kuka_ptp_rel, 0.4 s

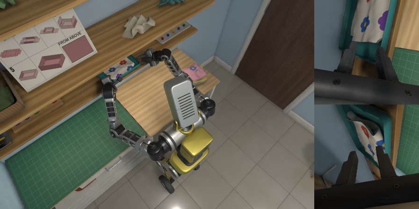R joints 76 13 -19 91 -137 96 114, 591 -100 1264, 74 44 -50, -56 0 -83, 33. L joints 74 19 -15 93 -132 97 -69, 587 156 1263, 75 -44 -50, -56 -1 -83, 33. Torso joints 412. Base. Camera -241 414 2303, 40 -30 -86, -64 -77 -3

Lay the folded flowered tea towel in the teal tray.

R: PTP_REL {A1 -2.12, A2 11.77, A3 -3.19, A4 18.27, A5 11.27, A6 3.52, A7 13.42}
R: GRIP(71.8)
L: PTP_REL {A1 -2.62, A2 12.17, A3 -2.95, A4 17.68, A5 11.89, A6 1.85, A7 13.49}
L: GRIP(71.5)
SET_torso({t1 1.9})
